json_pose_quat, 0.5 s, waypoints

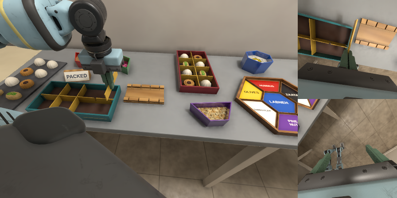R 397 -345 274, 0 0 -100, 0 -100 0, 110. L 395 353 101, 0 0 -100, 51 -86 0, 2. Base. Camera 194 46 405, 55 39 -74, 58 -81 0
{"right": {"position": [0.397, -0.345, 0.274], "rotation": [0.002, -1.000, 0.000, -0.002], "gripper": 0.110}, "left": {"position": [0.395, 0.353, 0.101], "rotation": [0.001, 0.965, 0.264, 0.002], "gripper": 0.002}, "base": [0.000, 0.000, 0.000]}

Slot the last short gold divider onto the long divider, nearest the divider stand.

{"right": {"rotation": [0.000, -1.000, 0.000, 0.000]}, "left": {"position": [0.340, 0.399, 0.074], "rotation": [0.003, 0.965, 0.261, -0.002], "gripper": 0.000}}
